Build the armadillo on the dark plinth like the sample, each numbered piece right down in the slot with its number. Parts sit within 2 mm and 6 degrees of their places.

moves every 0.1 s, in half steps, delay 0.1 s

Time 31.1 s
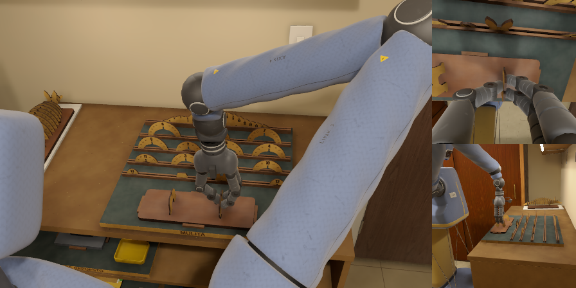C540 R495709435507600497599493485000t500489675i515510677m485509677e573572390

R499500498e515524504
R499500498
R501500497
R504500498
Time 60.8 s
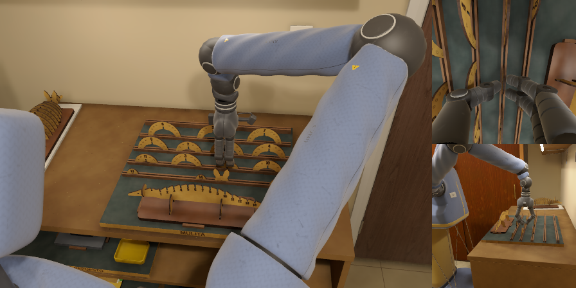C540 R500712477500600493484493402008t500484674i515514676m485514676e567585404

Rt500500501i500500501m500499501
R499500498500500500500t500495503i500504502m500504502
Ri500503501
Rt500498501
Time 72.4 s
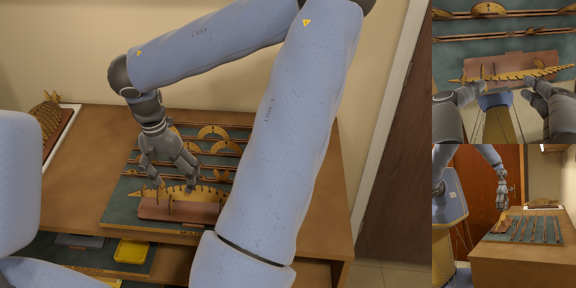C540 R464694438515599499594486469074t500451677i515548679m485547678e541557401

hold
Ri500498499
Rt500501500
R499496498
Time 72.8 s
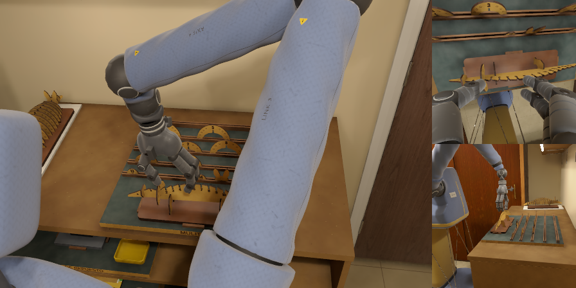C540 R464694438515599499594485469074t500451677i515547678m485547678e540557401

R499486498
R499484498t500501499
hold
Ri500500501
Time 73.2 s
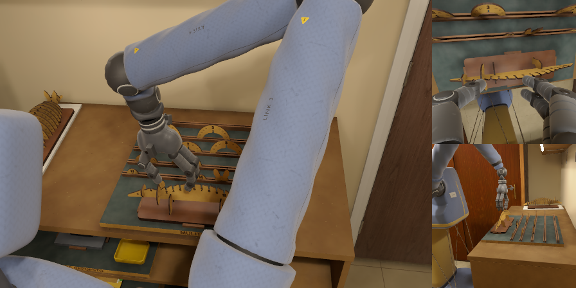C540 R464692438516599499594485469072t500452677i515546678m485547678e540556400

hold
Rt500499500i500501500m500501500
R499498498501500506500t500498500i500502500m500502500
R503498496503500514500
R504502496503502519500t500499500
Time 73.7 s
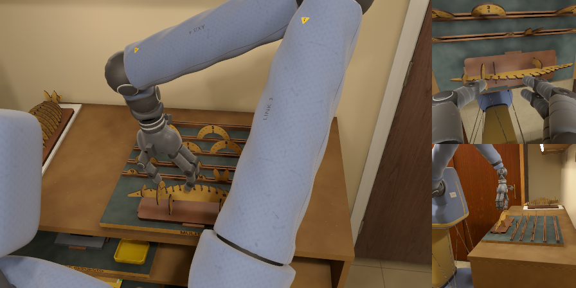C540 R464692438514599499594486469073t500451676i515547678m485547678e542556400

R503506496503500514500
R499510498502500508500
R493510499
hold
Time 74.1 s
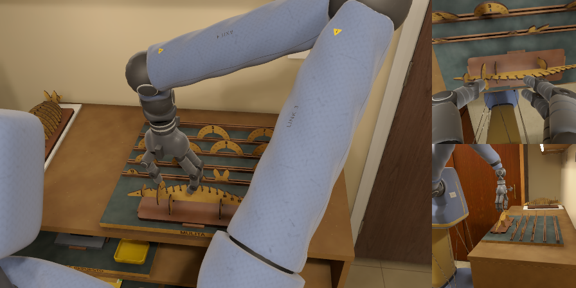C540 R465694437504600500595496469075t500450676i515548678m485548678e553561398

R496506497498500501500
hold
R499506498i500498501
Ri500498501e509506500
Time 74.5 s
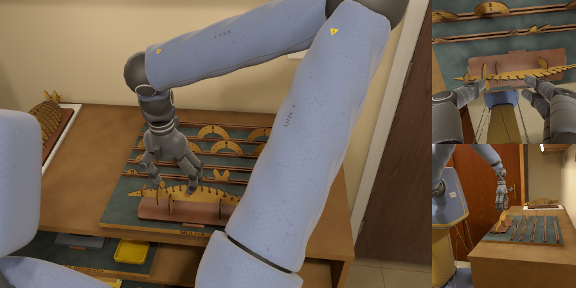C540 R465694438505600500595495469076t500450676i515549677m485548678e552561398

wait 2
Ri500498501
R496506497
R496508497
R496510497500500500500
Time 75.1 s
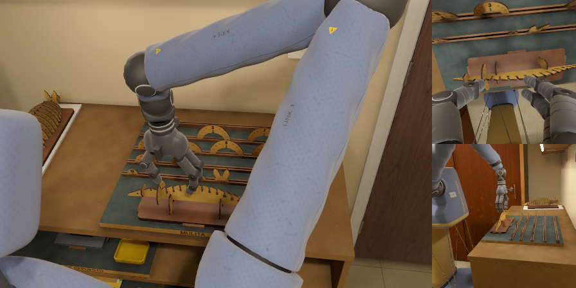C540 R465694438505600500595495469076t500450676i515549678m485548678e551560398

R496512497499500498500
R496514497499500498500i500498502
R498516496498500501500i500497502
R498518496497500499500
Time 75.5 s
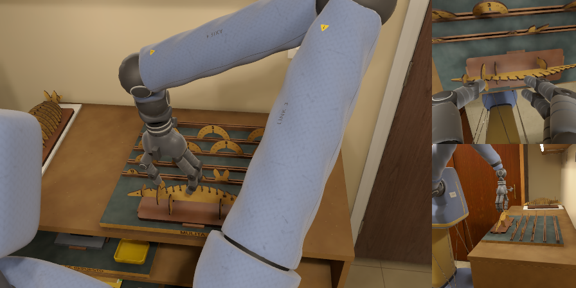C540 R464695438509600500595492469076t500450676i515549677m485548678e548559399

R498520496497500495500
R496522497496500493500
R496522497496500493500i500496502
R498524496496500493500
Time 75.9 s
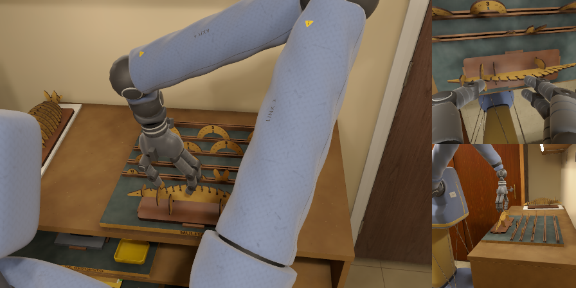C540 R464695438515599499594486469076t500450676i515550678m485548678e541558402

R501524497497500495500t500500501i500495502
R501524497
R502526495498500501500i500494502
hold
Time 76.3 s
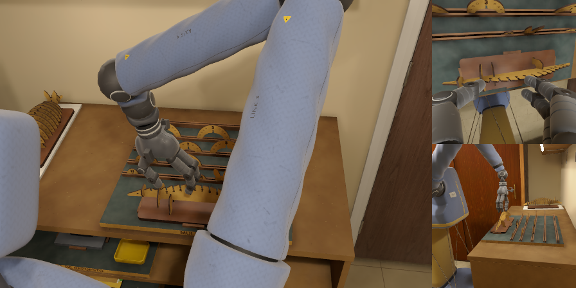C540 R464696438521598498593479469076t500451676i515551678m485548678e535557404

R504528496i500493502
R504530496t500499501i500492502
R497498499500500500500
R499498498498500501500i500491502
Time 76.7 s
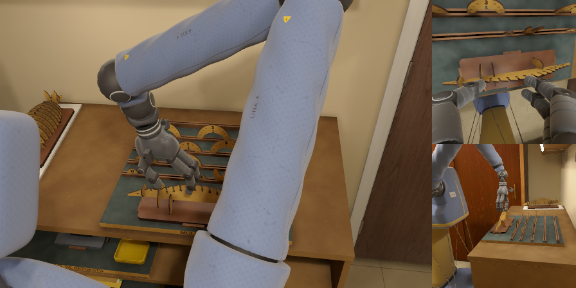C540 R464696438521598498593479469076t500451676i515551678m485548678e534557405

R499504498
Ri500495500
hold
hold
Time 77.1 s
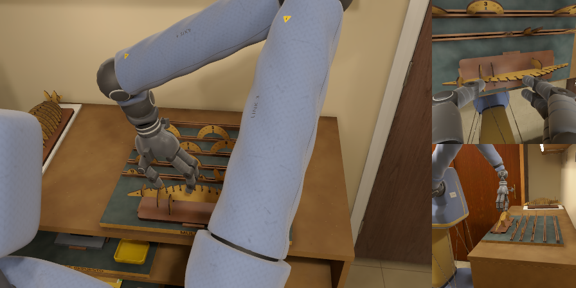C540 R464695438522598497593479469075t500450677i515547679m485548678e534557404

R498494496499500503500t500501499i500496499
R498486496
R498486496i500497499
Ri500502500
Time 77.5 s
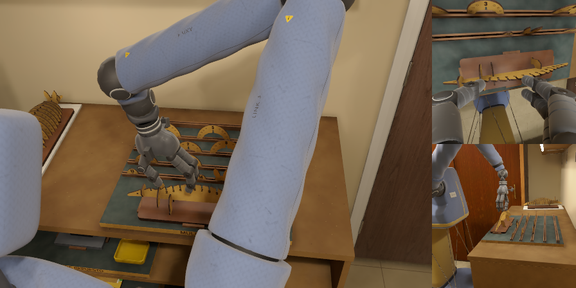C540 R464694438521598497593479469073t500451677i515544678m485548678e535556403

Ri500504500
Ri500504500
Rt500504501i500495500m500496500
R501496502500504500500t500512500i500488500m500488500
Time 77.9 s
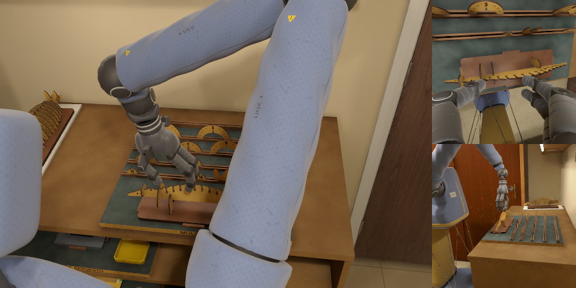C540 R464694438520598497593480469074t500451676i515547678m485548678e536556403

R507492505500510500500t500512500i500488500m500488500
R519490515501526502500t500512500i500488500m500488500
R531490527504542503500t500512500i500487500m500488500
R546494538504560504500t500512500i500487500m500487500e554524491
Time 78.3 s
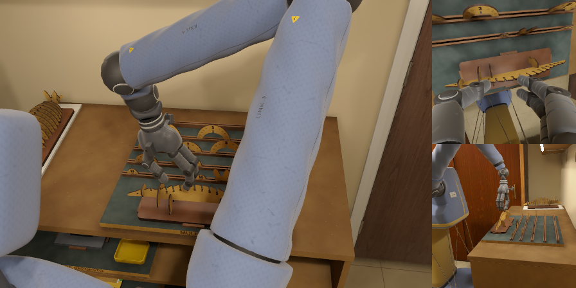C540 R466692439519598495590480461050t500463677i515534678m485536678e538557402

R554498545507570505500t500512500i500487500m500487500e564530490
R557502547507576505500t500507500i500494500m500489500e570538492
R560508548507578505500t500505500i500495500m500494500e568544493
R560514548507578505500t500503499i500497499m500498499
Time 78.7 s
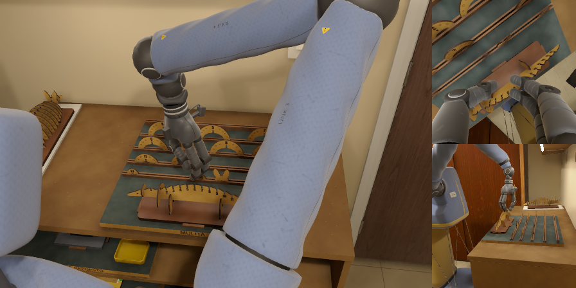C540 R478692449512599491560486421021t500477677i515520679m485521679e552563400

R557522547506576504500t500508497i500492497m500494497
R554530545506572504500t500502499i500498499m500497499
R547538539506562504500t500505499i500496499m500495499e552552496
R534546528505546502500t500507497i500494498m500493498e538546501
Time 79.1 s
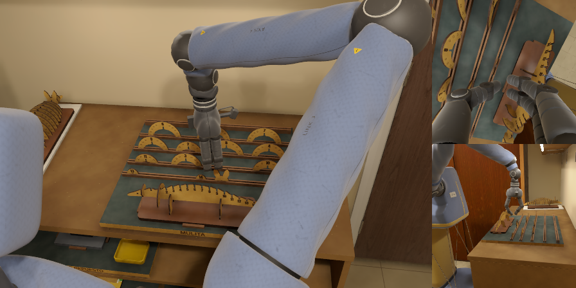C540 R491698459503600491508491401009t500483675i515514677m485516677e566574399

R519552515504528500500t500507497m500494498e524544508
R507556505504514500500t500495503i500505502m500505502e516544514
R500554500t500492504m500507503e508536516
R499538498
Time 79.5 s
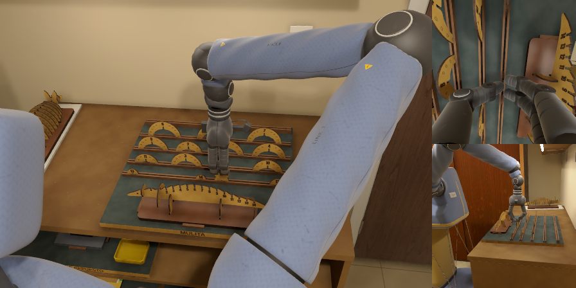C540 R496709464500600493484493402001t500488673i515511676m485511676e571583400

R497520499
R496506497
hold
hold
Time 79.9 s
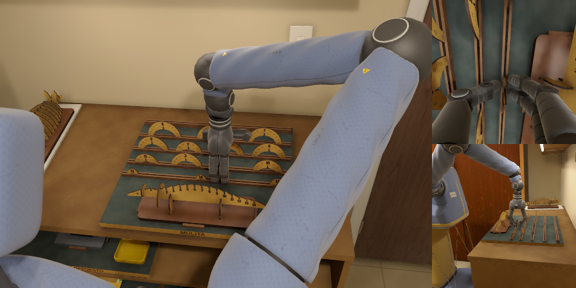C540 R496715464500600494484494402014t500481677i515517678m485517678e572586402

hold
hold
hold
hold
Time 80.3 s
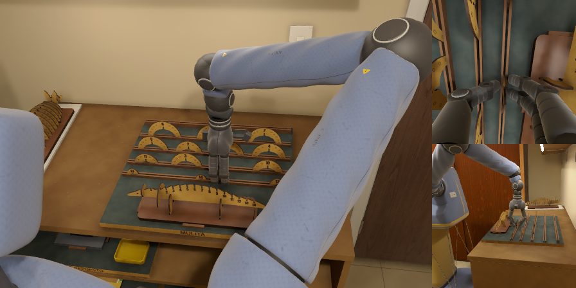C540 R496715464500600494484494402014t500481677i515517678m485517678e572586402

hold
Rt500503500i500497500m500497500
R498498496t500505500i500495500m500495500
Rt500505500i500495500m500495500
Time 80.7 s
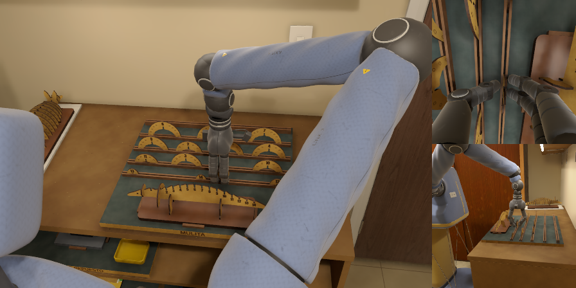C540 R496715464500600494484494402013t500481677i515517678m485517678e572586402

Rt500505500i500495500m500495500
Rt500505500i500495500m500495500
Rt500505500i500495500m500494500
Rt500506497i500495498m500495498
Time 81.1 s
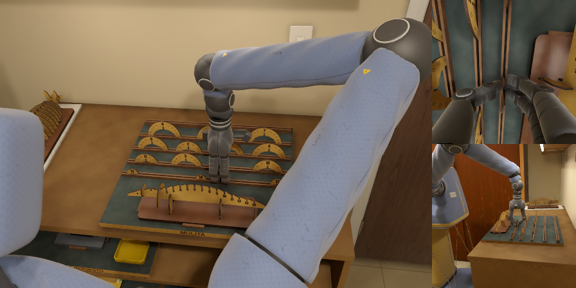C540 R496715464500600494484494402002t500487677i515511679m485511679e572586402

R497496499t500516491i500487493m500487493
R497492499t500526485i500479489m500480489
R496484497t500528483i500478488m500478488
R496476497t500528484i500478489m500477489
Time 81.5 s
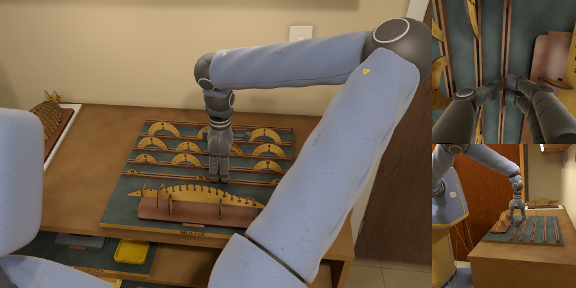C540 R496715464500600494484494402000t500489676i515509678m485510678e572586402

R496468497500498500500
R487462493499490498500
R476460487499478498500
R454458480499462498500e469466504
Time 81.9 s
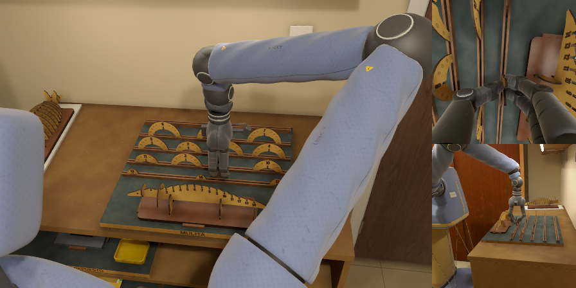C540 R495709463500600494487494401000t500490676i515509678m485510678e571583400

R437458473500446500500e456458506
R423456467500432500500e446454509
R416458462497424499500e441454512
R414462462497424499500e437456512
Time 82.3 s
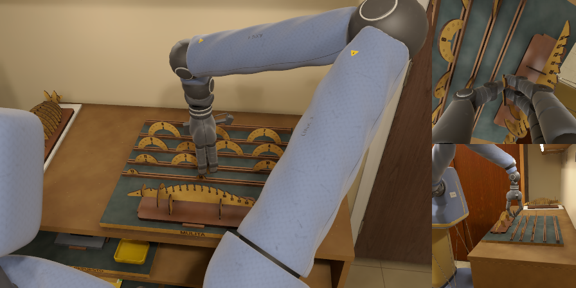C540 R483700458503600494525494403000t500490676i515509678m485510678e562573401

R414468462499422498500e436458510
R413472461500422500500e436462510
R413476461498424501500e438466511
R419486464497428499500e439474513
